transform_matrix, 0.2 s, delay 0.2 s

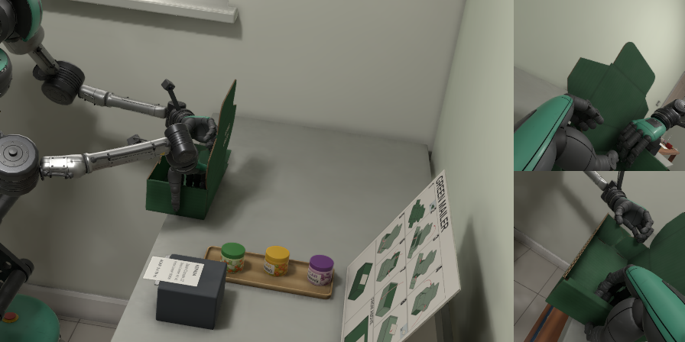R 571 -89 31, 0 1 -100, 4 100 1, 37, tips 15 22 124, 21 73 125, 4 75 125, -12 72 122, -28 73 110. L 567 105 87, -3 -99 -12, -93 7 -35, 45, tips 21 -20 124, 21 -80 125, 4 -80 125, -10 -83 121, -27 -84 109. Base. Camera 840 -1756 975, -6 89 -45, 99 12 11
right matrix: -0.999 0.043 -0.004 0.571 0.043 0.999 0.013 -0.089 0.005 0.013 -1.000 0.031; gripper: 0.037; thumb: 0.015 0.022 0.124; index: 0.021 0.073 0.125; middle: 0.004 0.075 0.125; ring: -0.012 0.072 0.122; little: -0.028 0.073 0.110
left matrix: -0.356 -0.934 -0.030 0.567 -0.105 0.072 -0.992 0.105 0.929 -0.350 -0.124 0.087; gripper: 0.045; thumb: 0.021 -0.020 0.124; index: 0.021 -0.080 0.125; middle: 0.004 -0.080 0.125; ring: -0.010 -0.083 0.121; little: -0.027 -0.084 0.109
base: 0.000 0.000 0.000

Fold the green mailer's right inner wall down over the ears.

right matrix: -0.999 0.043 -0.006 0.572 0.043 0.999 0.004 -0.098 0.006 0.004 -1.000 0.028; gripper: 0.011; thumb: 0.016 0.033 0.122; index: 0.021 0.062 0.124; middle: 0.004 0.068 0.124; ring: -0.012 0.069 0.121; little: -0.028 0.067 0.110
left matrix: -0.341 -0.939 -0.032 0.567 -0.109 0.073 -0.991 0.104 0.934 -0.335 -0.128 0.078; gripper: 0.051; thumb: 0.015 -0.014 0.124; ring: -0.012 -0.081 0.122; little: -0.028 -0.083 0.109
